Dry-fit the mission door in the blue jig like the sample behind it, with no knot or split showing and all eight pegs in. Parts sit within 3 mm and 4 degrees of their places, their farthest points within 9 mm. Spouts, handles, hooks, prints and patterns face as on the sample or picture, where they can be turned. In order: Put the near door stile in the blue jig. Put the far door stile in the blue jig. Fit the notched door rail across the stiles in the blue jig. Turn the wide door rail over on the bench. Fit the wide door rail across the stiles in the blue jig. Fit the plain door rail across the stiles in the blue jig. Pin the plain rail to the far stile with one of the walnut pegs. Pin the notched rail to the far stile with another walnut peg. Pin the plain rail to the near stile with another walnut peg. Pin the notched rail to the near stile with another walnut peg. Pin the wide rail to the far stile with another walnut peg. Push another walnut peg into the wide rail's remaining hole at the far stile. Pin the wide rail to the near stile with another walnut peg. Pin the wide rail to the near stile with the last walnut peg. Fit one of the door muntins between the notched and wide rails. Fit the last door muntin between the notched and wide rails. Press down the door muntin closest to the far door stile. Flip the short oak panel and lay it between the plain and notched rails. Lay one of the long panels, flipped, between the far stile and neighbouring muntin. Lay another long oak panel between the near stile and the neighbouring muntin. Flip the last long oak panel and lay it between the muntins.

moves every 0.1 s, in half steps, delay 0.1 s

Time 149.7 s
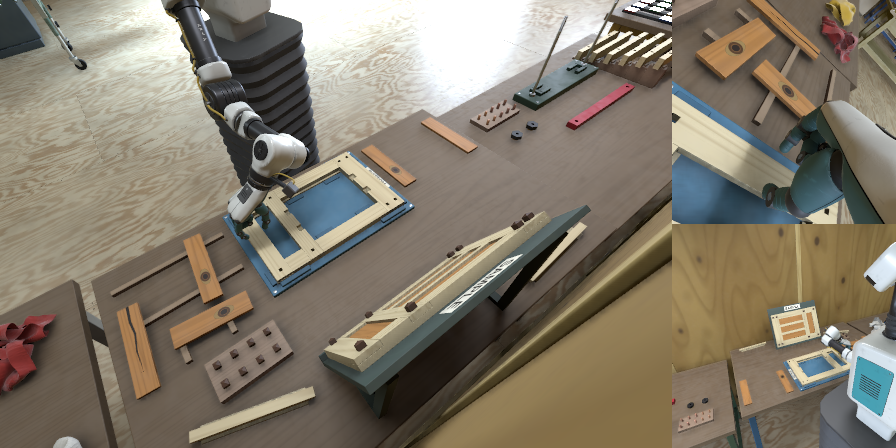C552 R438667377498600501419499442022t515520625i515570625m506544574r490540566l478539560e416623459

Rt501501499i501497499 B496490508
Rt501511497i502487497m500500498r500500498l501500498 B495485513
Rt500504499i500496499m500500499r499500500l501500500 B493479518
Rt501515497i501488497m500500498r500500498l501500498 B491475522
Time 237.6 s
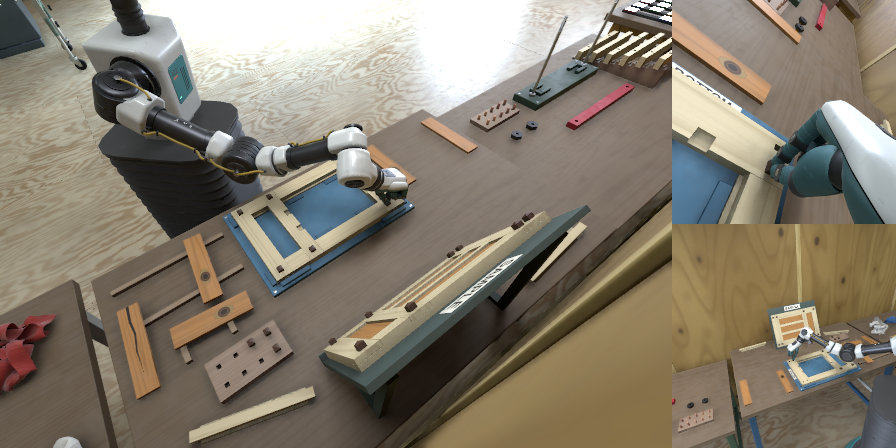C552 R526671403507600503583492556000t514541625i518551626m507544571r490541563l479540557e433641415

R483462482t501490500i498510500m500500503r500500502l500500502
R462464459t501488500i499511500
R436480437500500502500t501490500i499511500r500500502
R420492417500498502500i499508500l500499501
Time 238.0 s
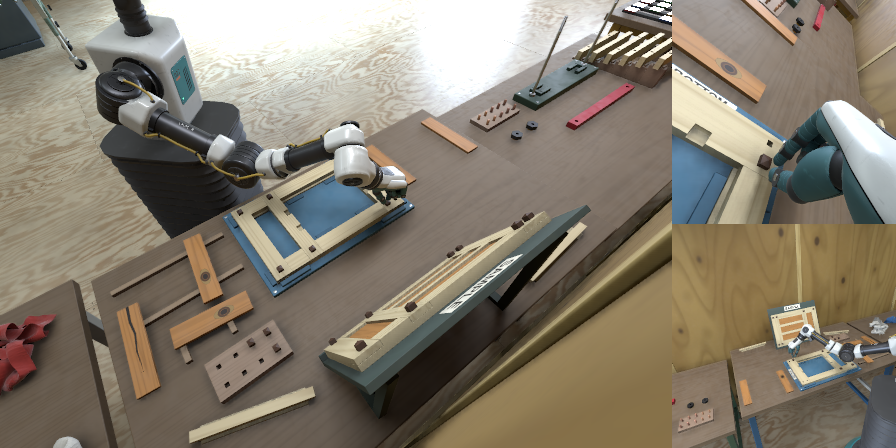C552 R521667398507600503583493556004t515532625i516559625m507544574r490541565l479540559e429645410

R413496403500498502500r500499501
R410498398499498504500
R409498400
R409498400499498504500
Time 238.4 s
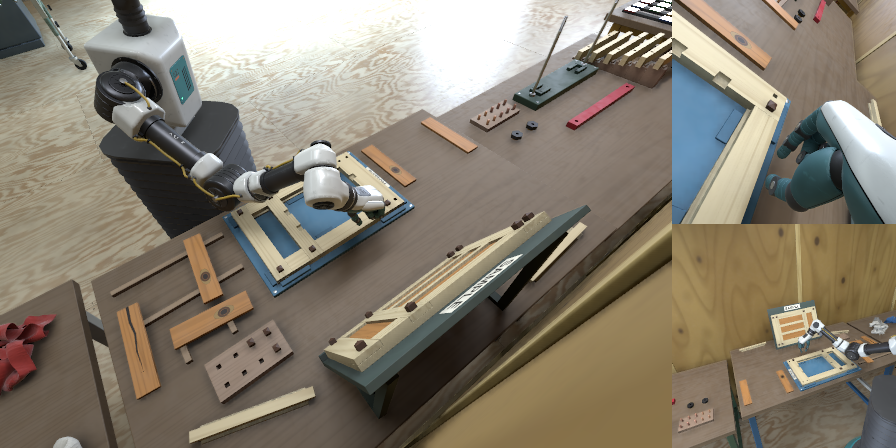C552 R505666378506600502582494557011t515529625i515564626m507544574r490540566l479539560e417649393

R411498401
R410496398500498502500
R410498398499500504500
R408498398499500504500
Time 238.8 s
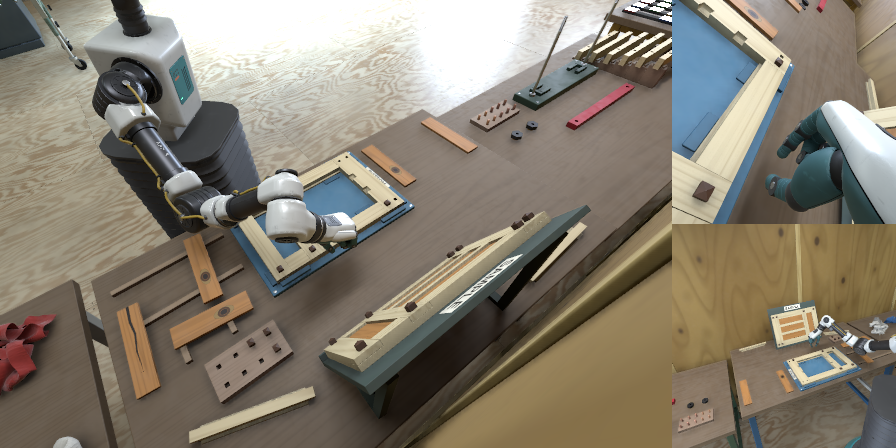C552 R489666361504600501582496557011t515529625i515564626m507544574r490540566l479539560e405648380

R409498400
R409496400500498502500
R409496402
R409496402497498503500
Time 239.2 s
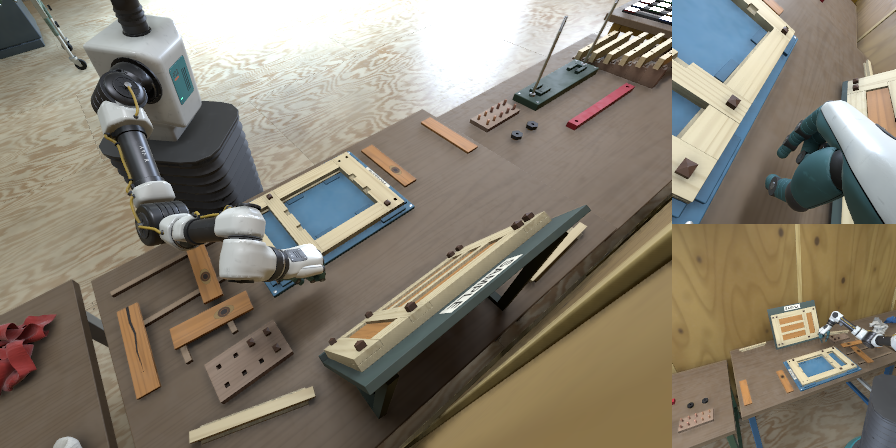C552 R472666340503600501582497558011t515529625i515564626m507544574r490540566l479539560e390642367

R407498402497500503500
R410496405
R418496415500502502500
R431498430
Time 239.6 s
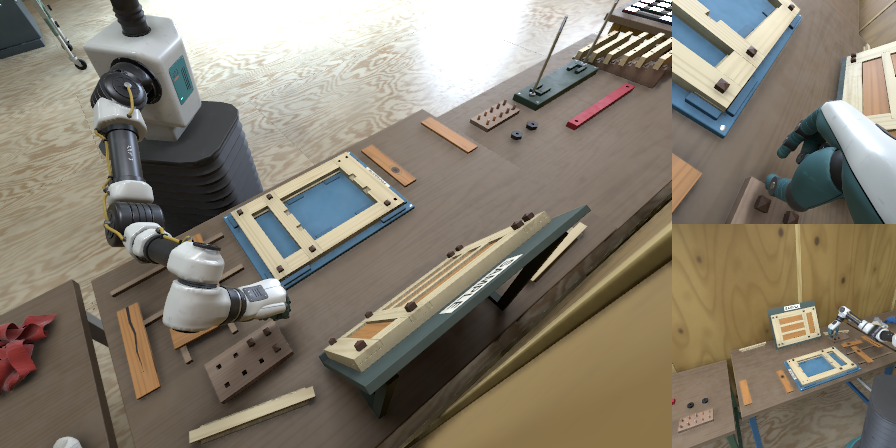C552 R454666320501600500581499558011t515529625i515564626m507544574r490540566l479539560e382633360

R454504457
R472508480
R488506497
R493500503498500502500
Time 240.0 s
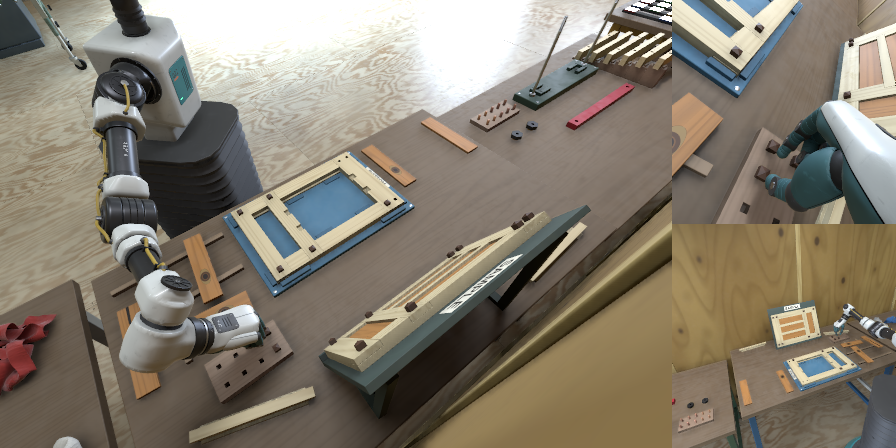C552 R444668308500600500582499558011t515529625i515564626m507544574r490540566l479539560e384628359

hold
hold
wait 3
R499496506
hold
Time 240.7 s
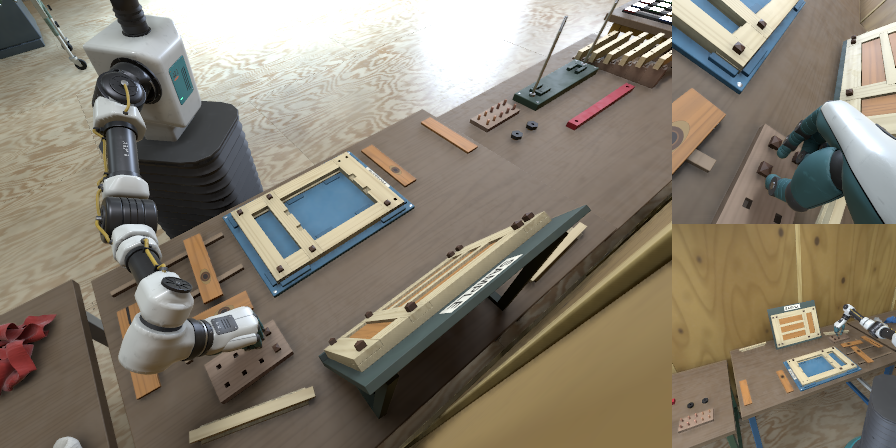C552 R444668308500600500582500558011t515529625i515564626m507544574r490540566l479539560e384628359

hold
hold
R497506505
R497518505
R496526507
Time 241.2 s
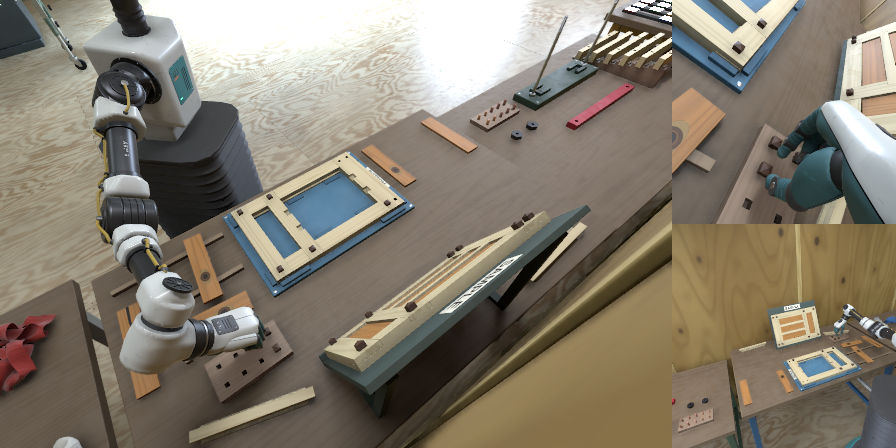C552 R444669308500600500582500558011t515529625i515564626m507544574r490540566l479539560e384628359

R497524505
R495520505
R497516505
R497508505
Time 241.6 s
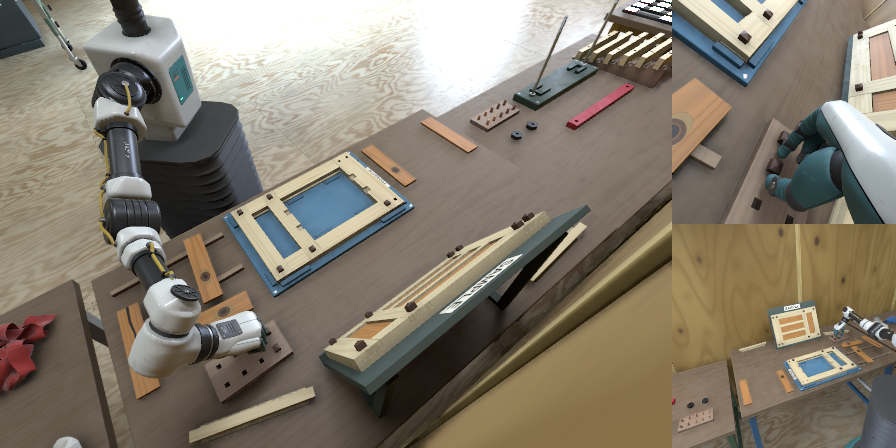C552 R444675308500600500582500558011t515529625i515564626m507544574r490540566l479539560e384630359

hold
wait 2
Rt500506500i501494500
hold
Rt500506500i501494500
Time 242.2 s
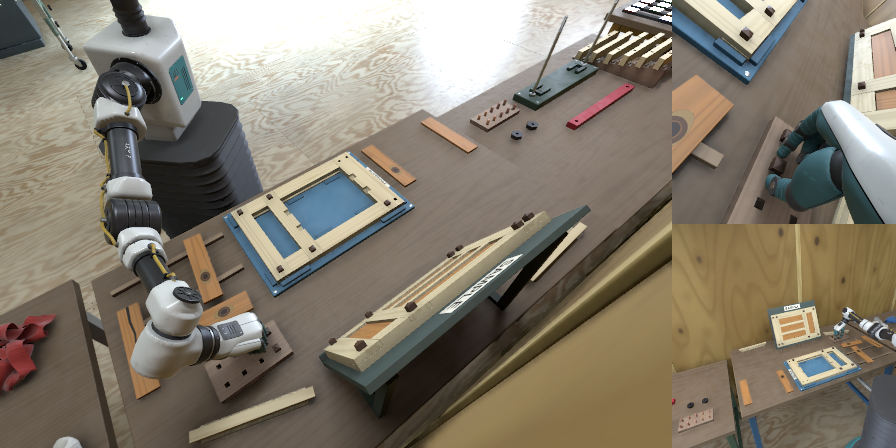C552 R444676308500600500582500558010t515529625i515564626m507544574r490540566l479539560e384630360

Rt500505500i501494500
Rt500504499i500495499
Rt500508497i501491496m500500498r500501498l500501498
Rt501513495i502487494m500500497r500500497l501500497
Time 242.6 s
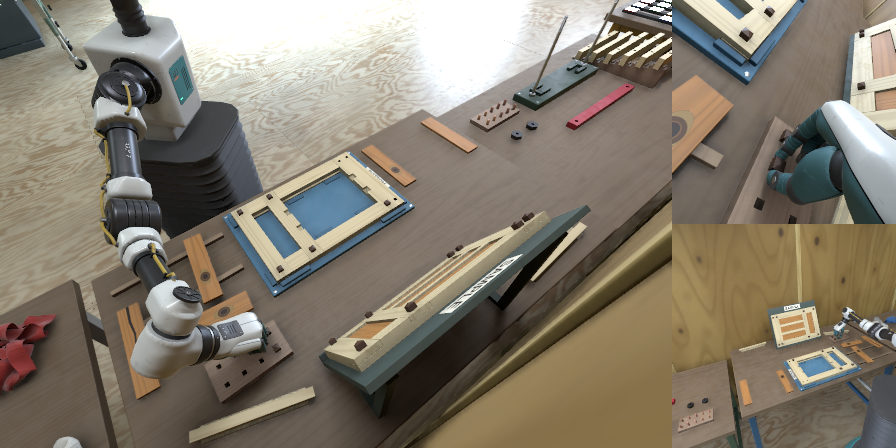C552 R444676308500600500582500558003t515534625i516559627m507544574r490540566l479539560e384630360

Rm500500497l501501497
R497492505t501514496i502487496m500500497r500500497l501501497
R497484505m500500497r500500497
R497476503m500500497l500500498
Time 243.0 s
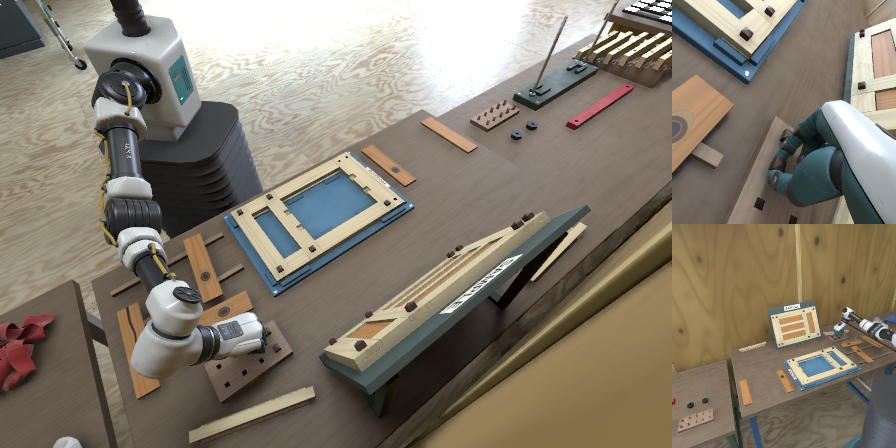C552 R444676308500600500582500558002t515534624i516558625m507544571r490540563l479540556e384630360

R497470503t502513496m500500497r500500497l500500498
R501460506500502500500
R504448509500504500500m500500497r500501497l500501498
R521446515500510500500
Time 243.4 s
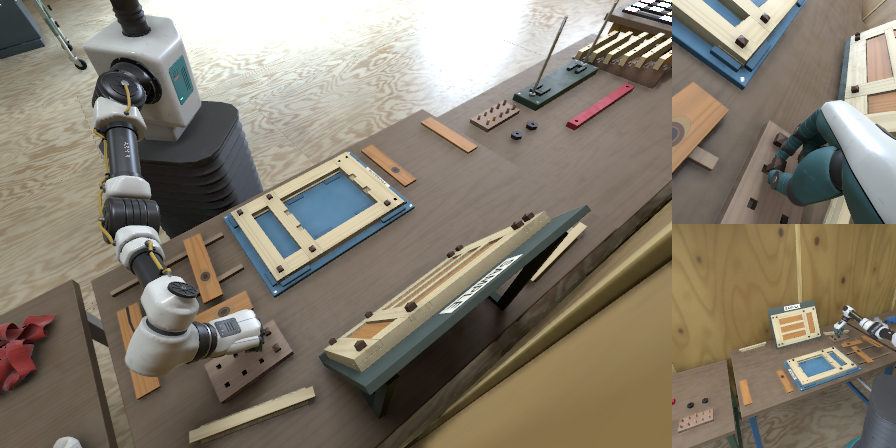C552 R444670308500600500582500557002t515534624i516558626m507544567r490540559l479540554e384628359

R548462523500518498500
R578480537500528498500m500500497r499501498l500501498
R599492554500538498500
R607494570500544500500
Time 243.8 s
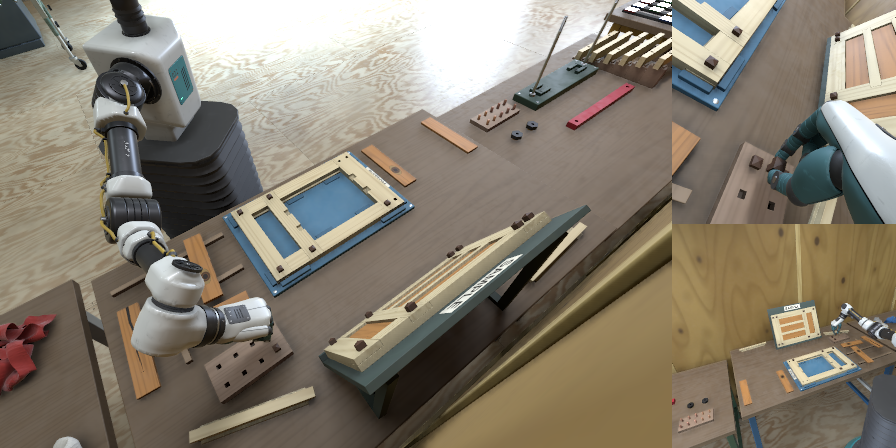C552 R453664312500600500588500548002t515534624i516558626m507544565r490541557l478541552e386630360

R607496581500546498500m500501499r500502499
R604496588500544498500
R600498594500544498500
R596496595500544498500
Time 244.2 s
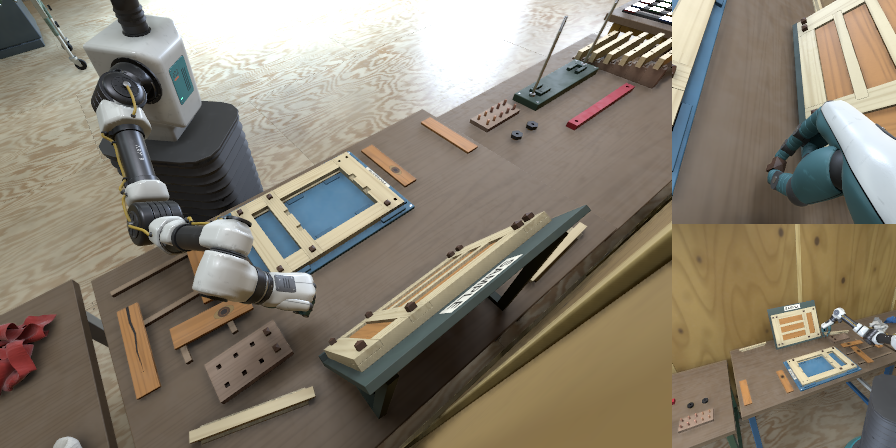C552 R474663327501600500598499520002t515534624i516558626m507545563r490543556l478542551e392640367

R594496596498546498500
R591496600498546498500
R588496603498544498500
R586496603498544498500
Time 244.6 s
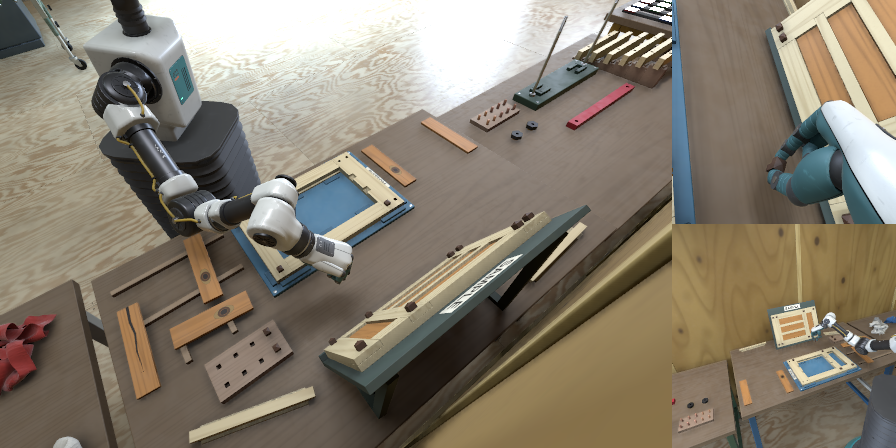C552 R493664346502600500599498489002t515534624i516558626m507545563r490543556l478542551e406650383

R586496605498544498500
R581496608498544500500
R577496609498544500500
R574496610498544500500
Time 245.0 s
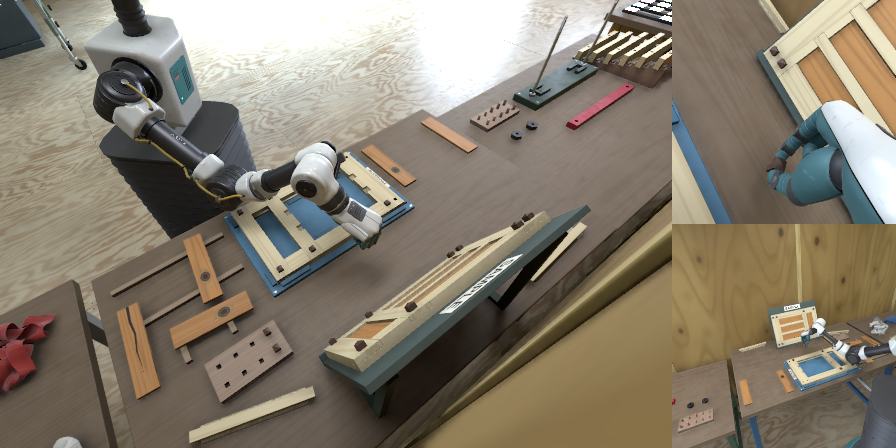C552 R512664369503600499590497457002t515534624i516558626m507545563r490543556l478542551e426651412

R571496614498544500500
R565496616496544499500
R554496618496544499500
R541498611497540497500
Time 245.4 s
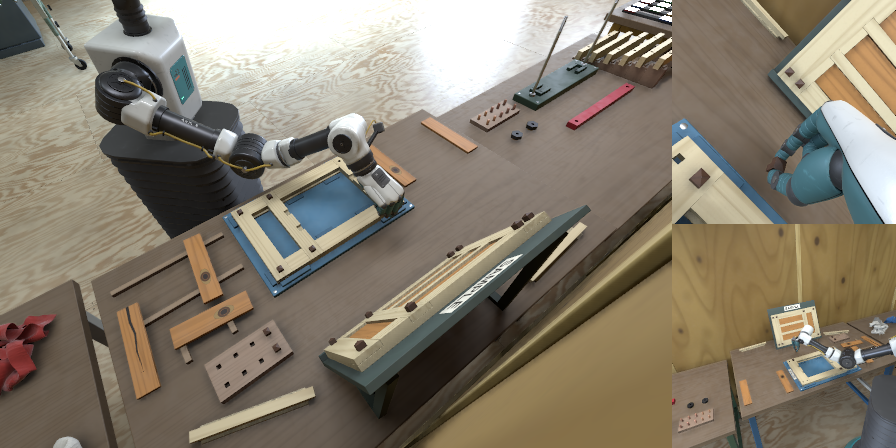C552 R525664388503600498576496435002t515534624i516558626m507545563r490543556l478542551e433644428

R527498592498532498500
R513508562498522500500
R506518530500512500500
R500522510
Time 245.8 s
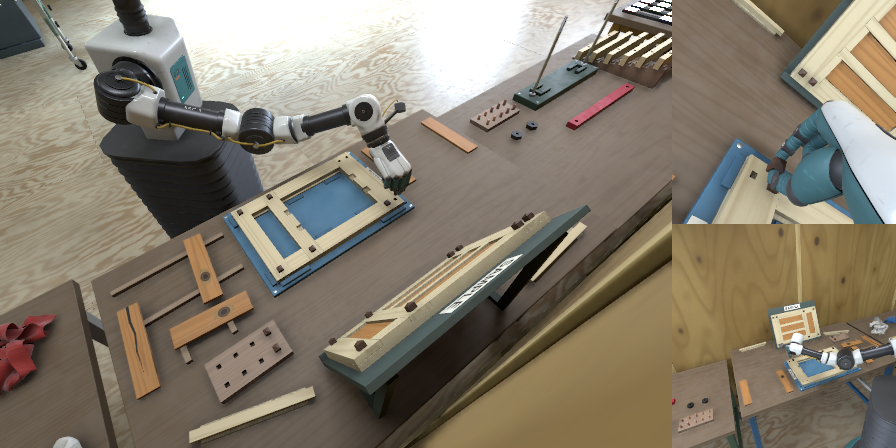C552 R531664407503600495559495419002t515534624i516558626m507545563r490543556l478542551e438636441

hold
hold
R498496502
hold
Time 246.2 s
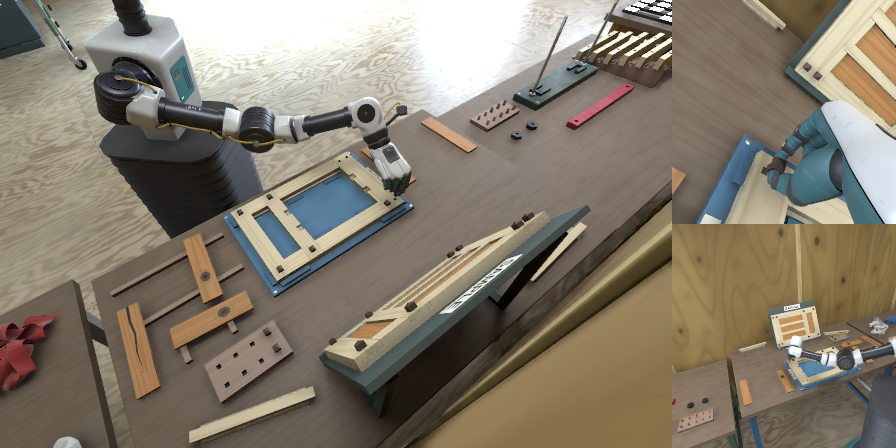C552 R532667408503600496558495418002t515534624i516558626m507545563r490543556l478542551e438636441

R498498502
R498502502500502500500
R498508500500506500500
R498510500
R498508502
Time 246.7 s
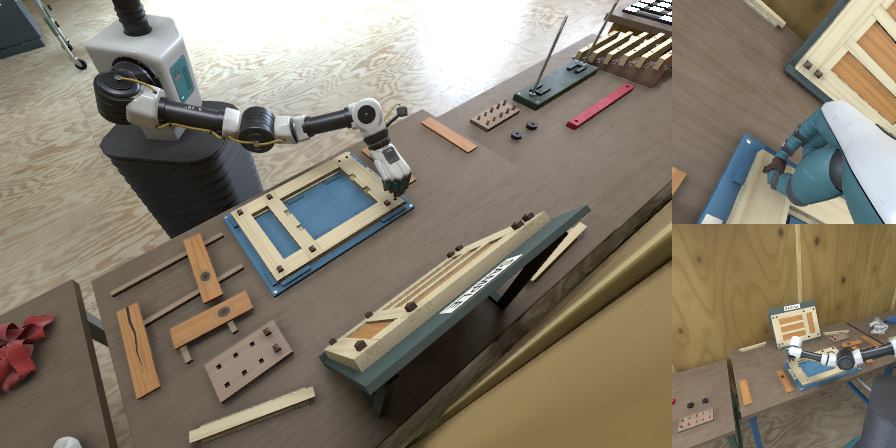C552 R532669408503600496556495417002t515534624i516558626m507545563r490543556l478542551e438636441

R498506502
R498506502
R498508502
R495510503
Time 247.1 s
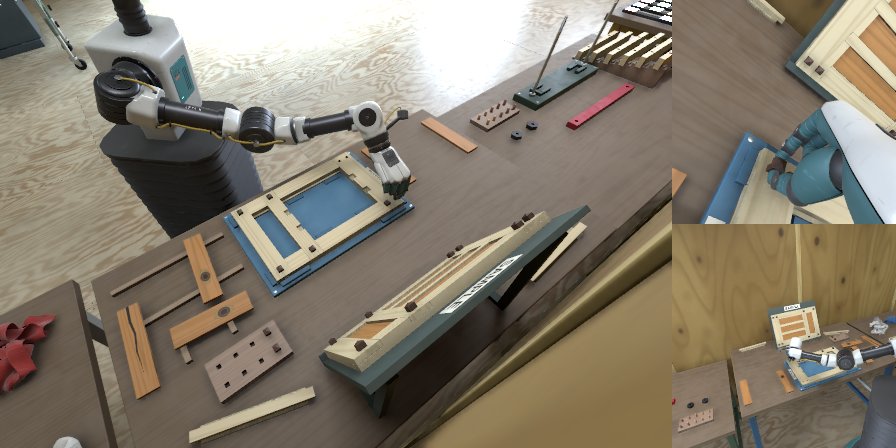C552 R532670408503600496555495417002t515534624i516558626m507545563r490543556l478542551e438636441

R496510501
R498506502
hold
hold
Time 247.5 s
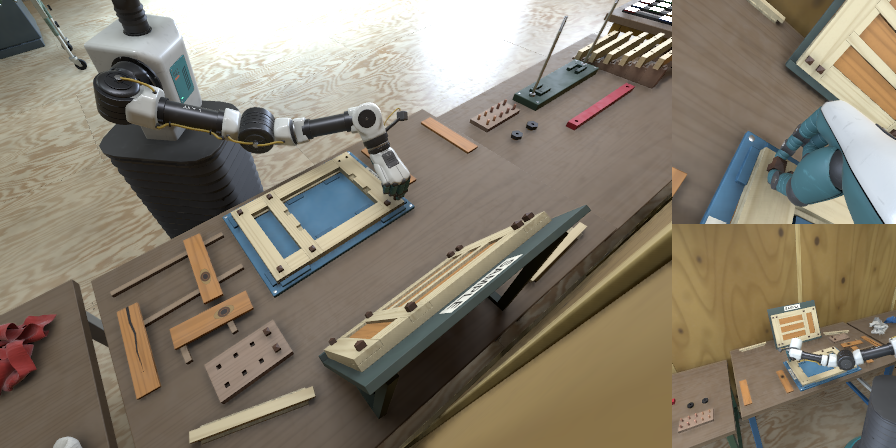C552 R532671407503600496555495417002t515535624i516558626m507545563r490543556l478542551e437636441

hold
R497500503t501507498i501493498
R497496503t500501500i500499500
R497490503t500498500i500502500
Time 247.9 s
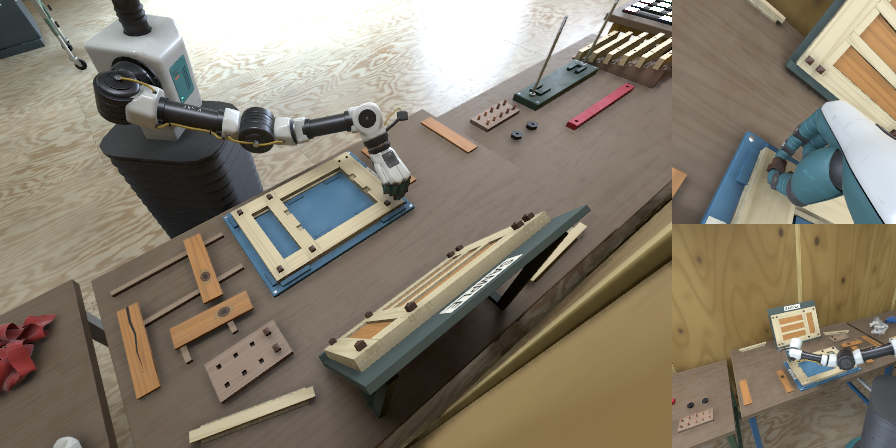C552 R532671408503600496555495417003t515534624i516558626m507545563r490543556l478542551e437636441

R497482503t500496500i499504500
R497474503t500496500
R497472503
R497482503t500499500i500502500m500500502r500499502l500499501
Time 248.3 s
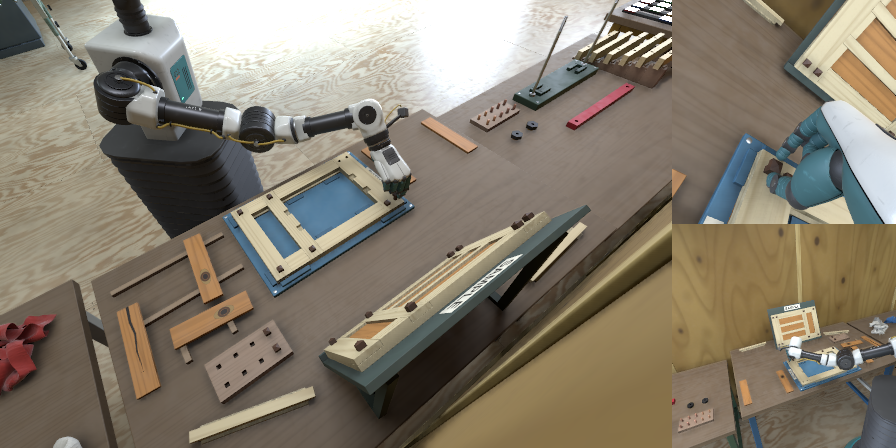C552 R532668408503600496555495417009t515530625i515562626m507545563r490543556l478542551e438635441

Rm500498507r500498506l500498505
Rm500499505r500498505l500498504
R498496502m499499507r500499507l501499506
Rm499500505r500499505
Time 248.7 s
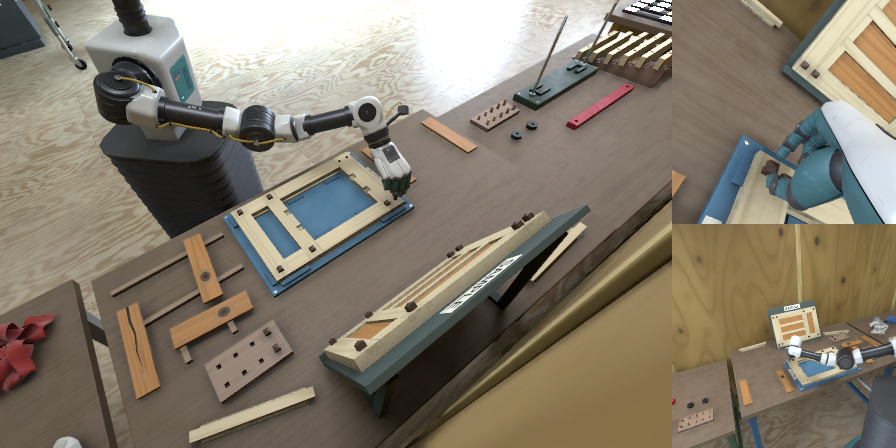C552 R532667408503600496555495417009t515530625i515564626m507544569r490541561l478539555e438635441

Rt500506500i500493500m499500506r500499505l501500504
hold
R498498502i501492500m500500502
R498500502498502500500t500505500i501492499
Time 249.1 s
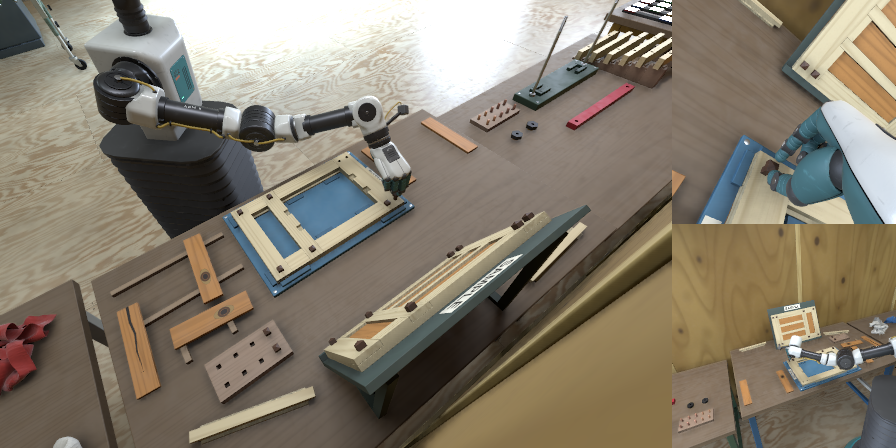C552 R532667408503600496555495417001t515535625i516558626m506544574r490540566l479539559e438635441

R498502502t500505500i501493499
R498506502t500505500
R496510501t500505500i500499500
R496514501t501506498i501494498r500500499
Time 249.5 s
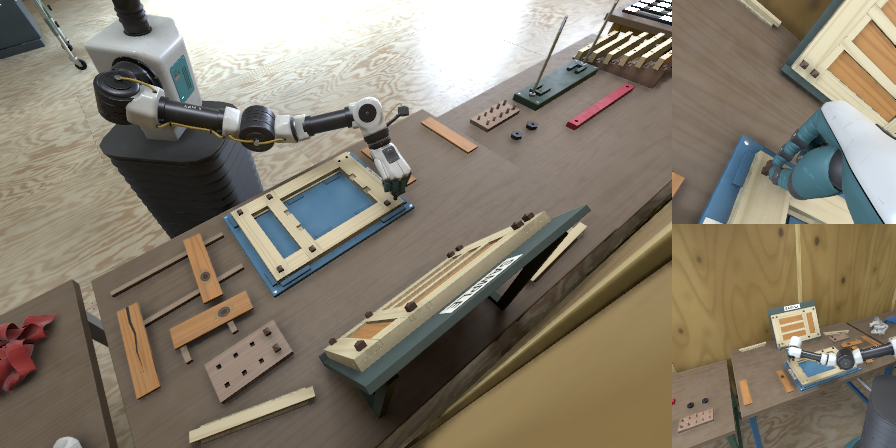C552 R532668408503600495555494416000t515539625i516552626m506544574r490540566l479539559e438635441

R496520501t501507497i502492497m500500498r500500498l500500499
R496526501m500500497r500500497l500500498
R495530503
R495532503m500500498r500501498l500500498
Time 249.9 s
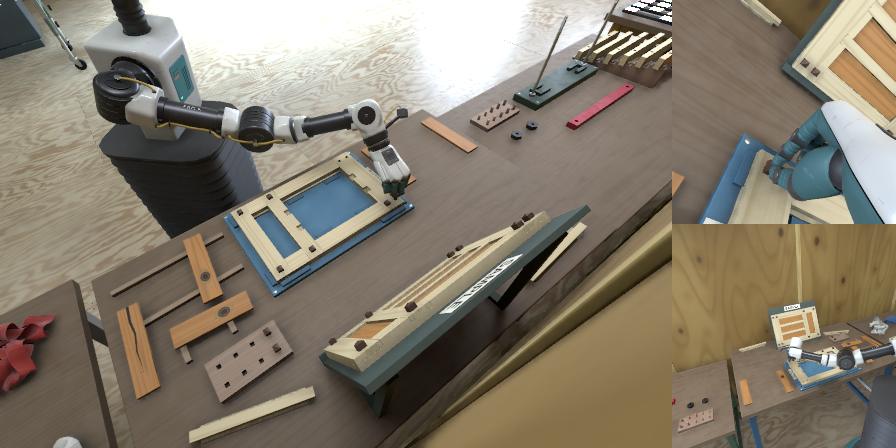C552 R531669407504600495555493416000t515539624i517551625m506544572r490540564l479539558e438636441

R493536503502500502500t501509497i501491497m500500498
R493540505
R493540505t500507498i500493498r500500499
R490544506
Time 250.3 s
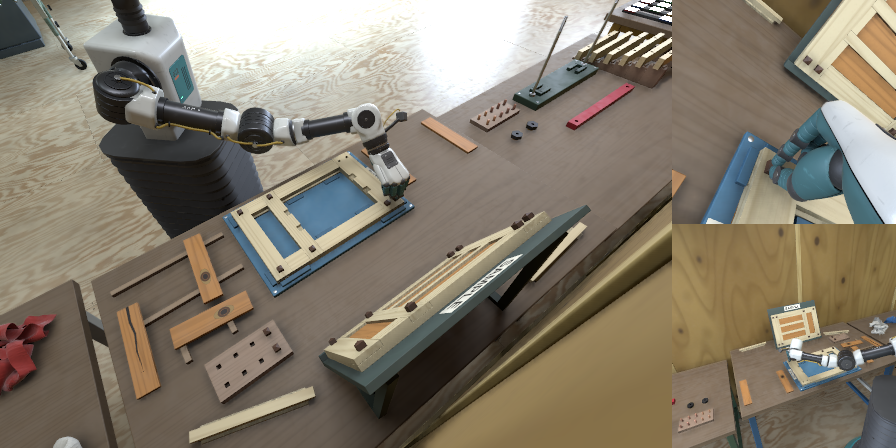C552 R532672407505600494554493416000t515540624i517552626m506544570r490541563l478539557e437637441

R491548504
R491548504
hold
hold
R495506503501500504500t501505499i501494498
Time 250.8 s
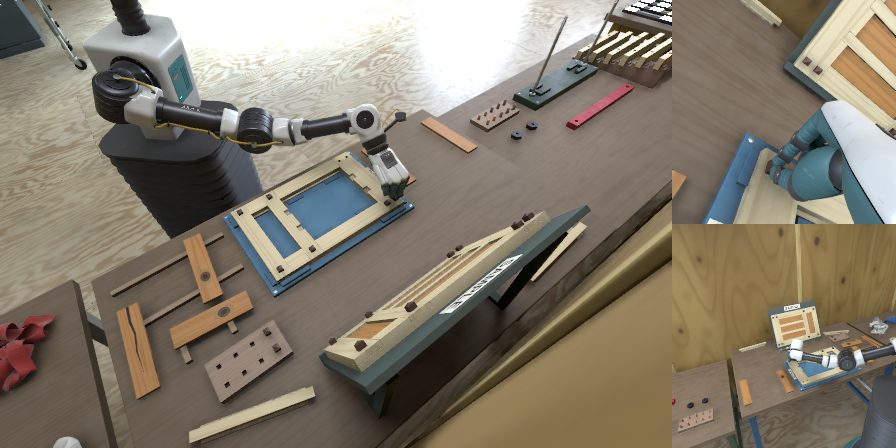C552 R532672407506600494554492416000t514539624i517552626m506544570r490541562l478539556e437637441

R497470497500500500500t501499499i500502499m500500502r500500502l501500501
R495460474t500491500i498512501m500500504l500500502
R489462446t500489500i498514500m500500504
R474478411500500500500r500500502l500500502
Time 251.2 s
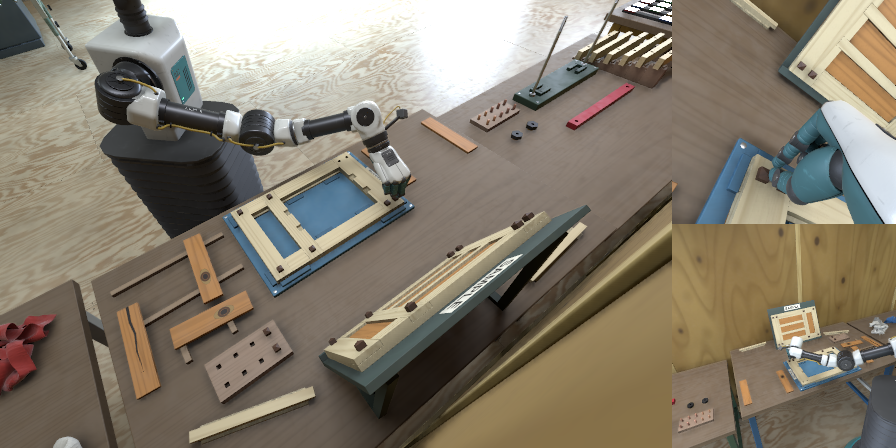C552 R532668404506600494554492416000t515535624i516554626m506543573r490541564l479539558e437638441

R463490388i499508499
R452496373502498502500i500504499r500500502
R441498375i500502500
R435496377502498502500
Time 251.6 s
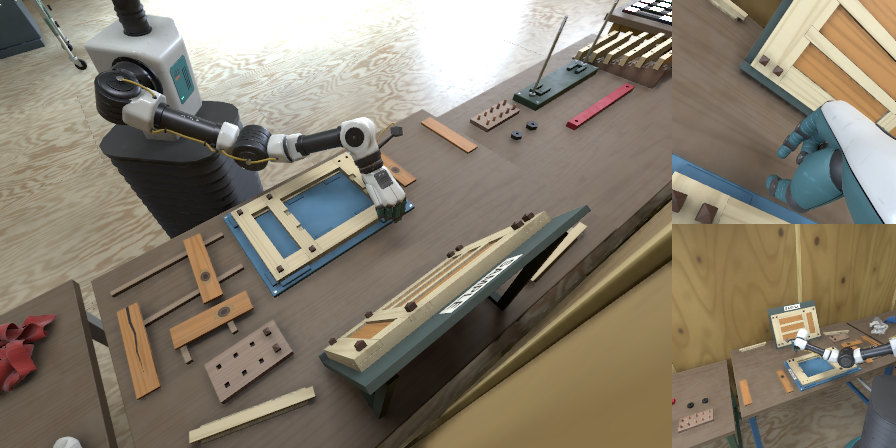C552 R524666382505600495555493417011t515528624i515564625m506544574r490541566l479539559e435642429

R427498382
R423496385502500502500
R420496386502500502500
R418496388
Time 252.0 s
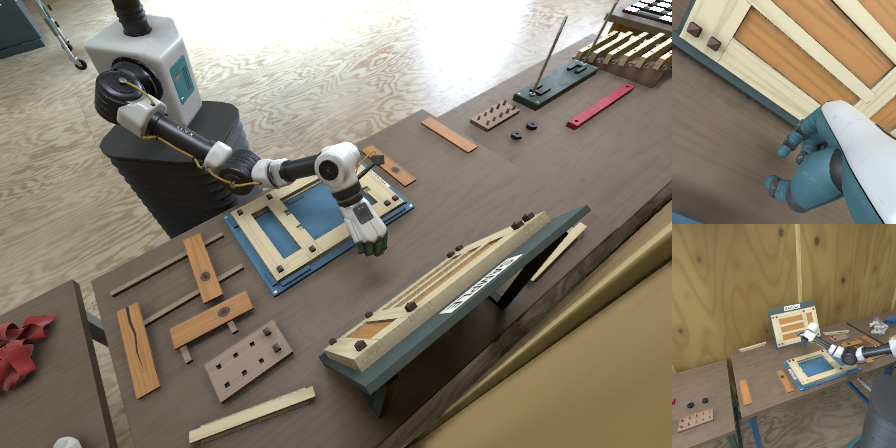C552 R508666355503600497556495417011t515528624i515565625m506544574r490541566l479539559e426649409

R414498389502498502500
R411498393
R408496394502498502500
R405496400
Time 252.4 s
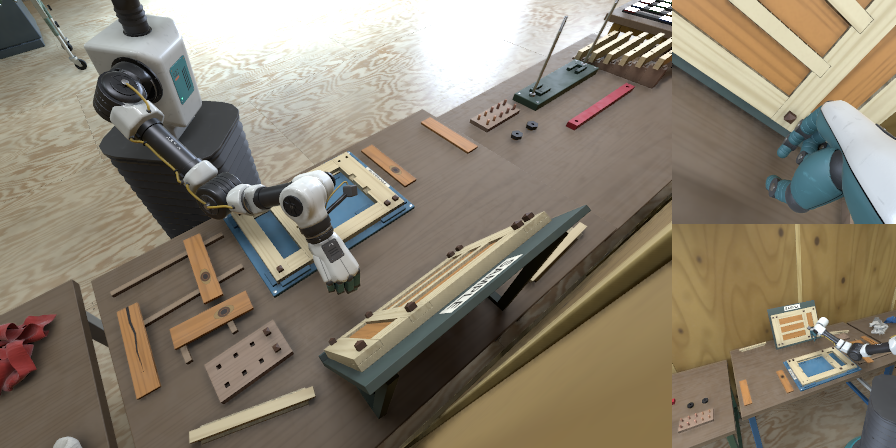C552 R491667333502600498557497418011t515528624i515565625m506544574r490541566l479539559e413652391

R401496401502500502500
R396496406502500502500
R396496416
R396496430502498500500
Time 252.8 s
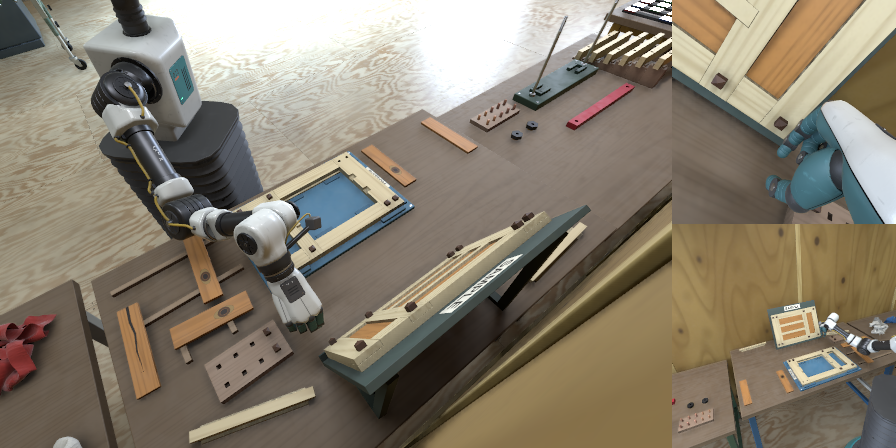C552 R474667315501600499557499418011t515528624i515565625m506544574r490541566l479539559e400651379

R409496449
R437502470
R464508488500500502500
R486506499
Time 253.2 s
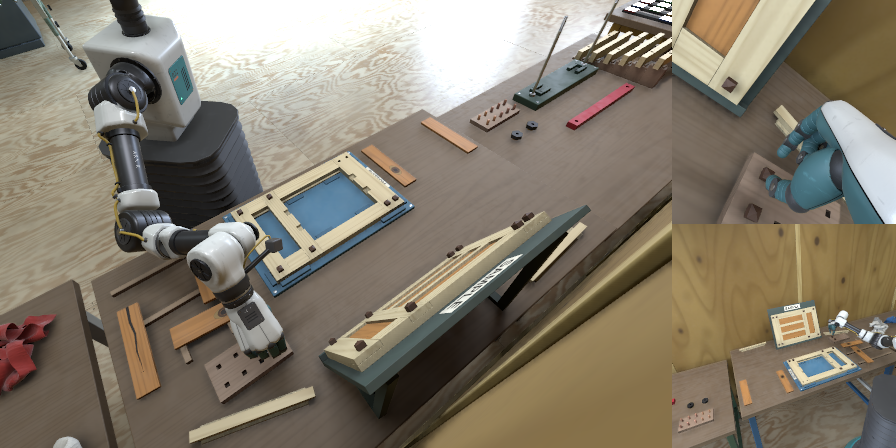C552 R459667306501600500558499418011t515528624i515565625m506544574r490541566l479539559e380646366

hold
hold
R498496502
hold
hold
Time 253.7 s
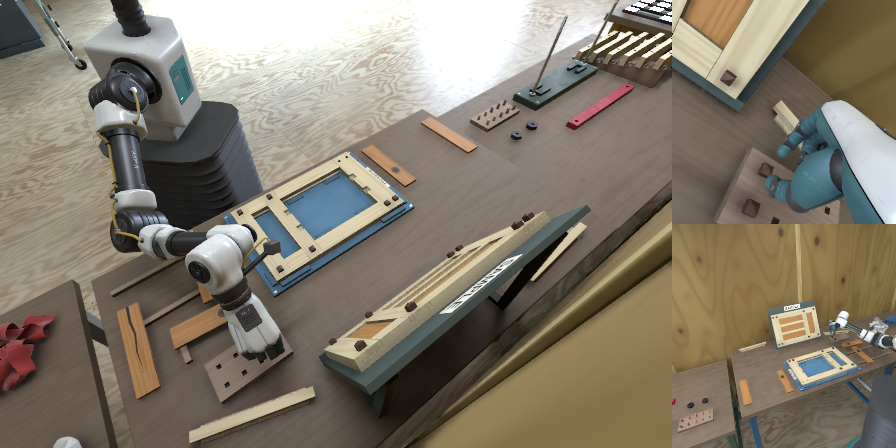C552 R458668306500600499558500418011t515528624i515565625m506544574r490541566l479539559e377646365

hold
R498498500
hold
hold
hold
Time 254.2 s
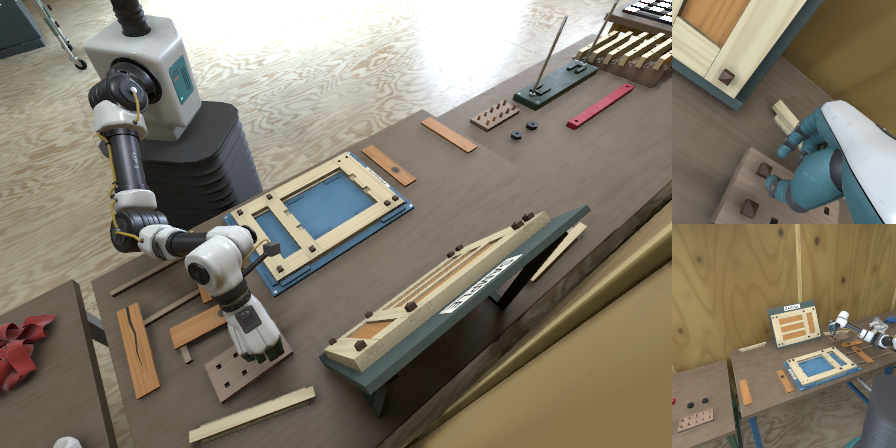C552 R458668305500600499558500418011t515528624i515565625m506544574r490541566l479539559e378646365

R500506502
R500516502
R497524503502500500500
R497524503
R497522503
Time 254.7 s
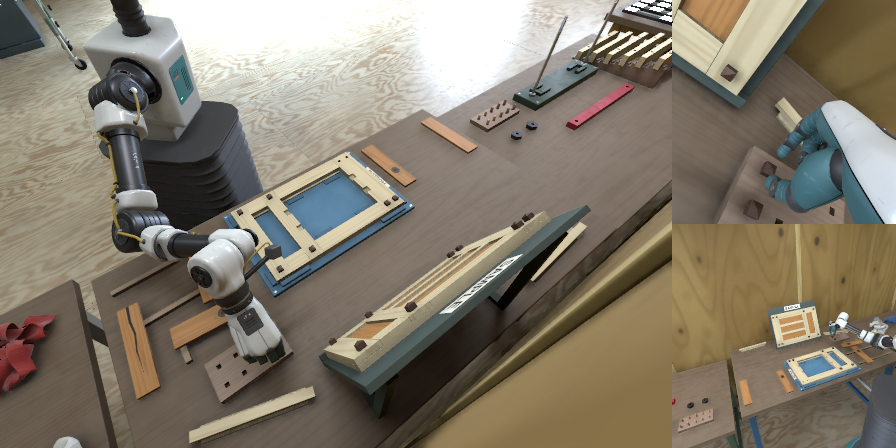C552 R458671305500600500558500418011t515528624i515565625m506544574r490541566l479539559e378647366

R497516503
R500506502
hold
hold
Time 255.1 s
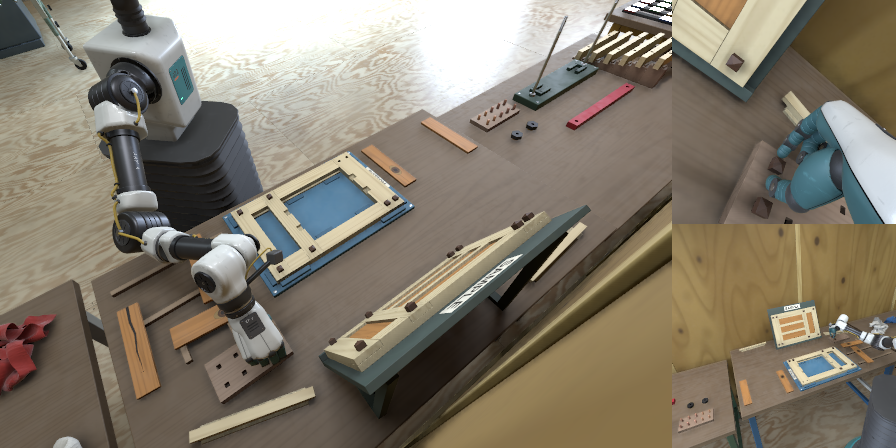C552 R458675305500600500558500418011t515528624i515565625m506544574r490541566l479539559e377648367

R497496503
hold
hold
Rt500505500i500495500
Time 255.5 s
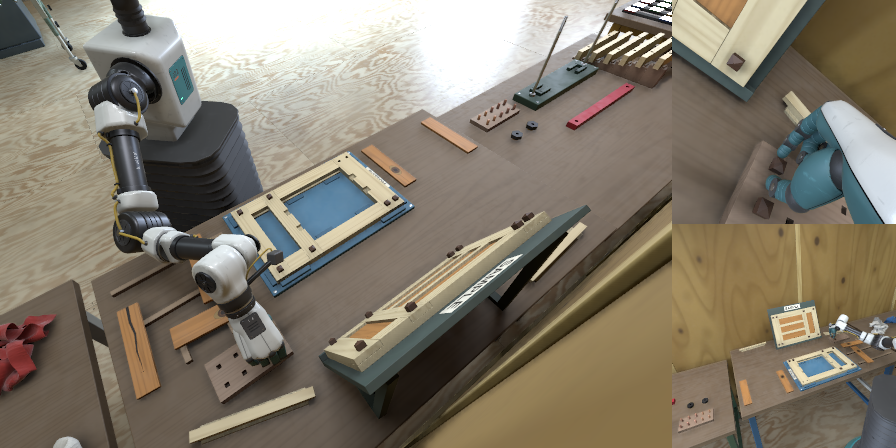C552 R458676305500600500558500418011t515528624i515565625m506544574r490541566l479539559e377649367

hold
Rt500505500i500495500
Rt500504500i500494500
Rt500504500i501494500
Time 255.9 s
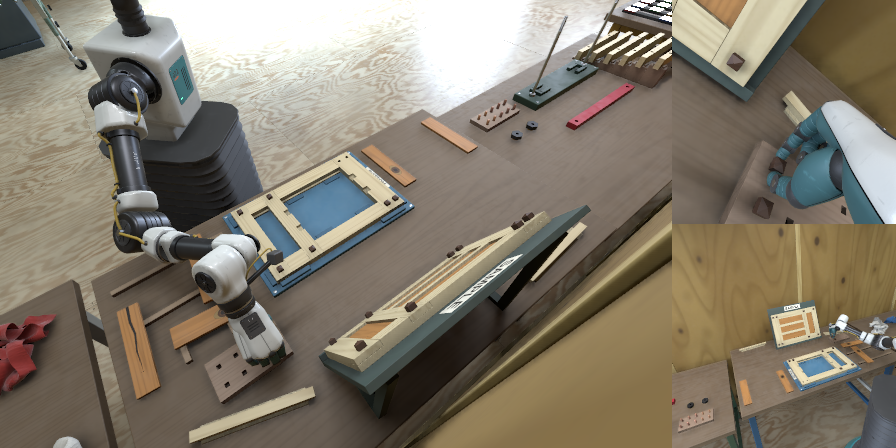C552 R458676305500600500558500418004t515533624i515560626m506544574r490541566l479539559e377649367

Rt500502499i500497499
Rt501507498i501493497m500500498r500500498l500500499
Rt502512496i502489495m500500497r500500497l501500497
R498492502t501513496i502488496
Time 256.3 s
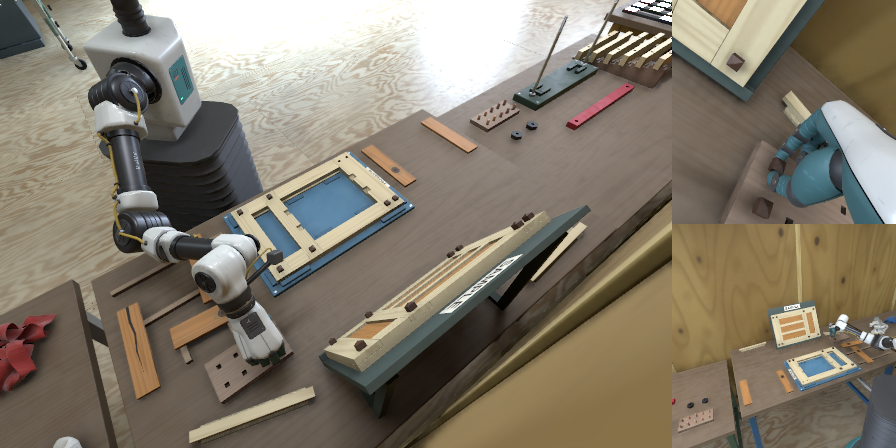C552 R458676305500600500558500418003t515533624i516558626m506544574r490541566l479539559e377649367

R500486500t501514496i502488496m500500497r500500497
R500478500m500500497r500500497l501500498
R500476502t502513496m500500497l500500498
R498466502m500500497r500500497l500500498
